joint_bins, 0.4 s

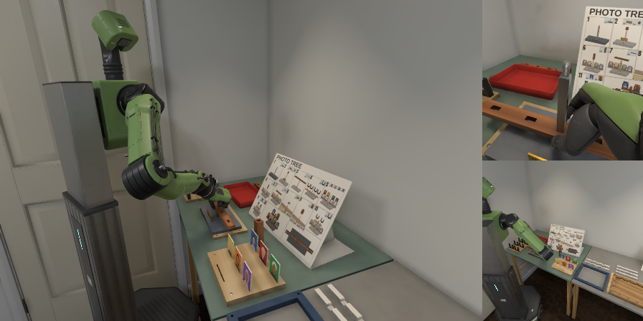R joints -49 48 129 -32 86, 297 -257 69, 21 44 -87, 90 -44 0, 13, tips 15 26 124, 15 65 125, 6 45 63, -11 44 55. Torso joints 752. Base. Camera -355 -1025 558, 69 67 -28, 69 -73 -3

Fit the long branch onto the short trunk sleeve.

128 128 128 128 128 49 126 101 137 123 155 139 128 128 128 128 128 128 128 128 128 128
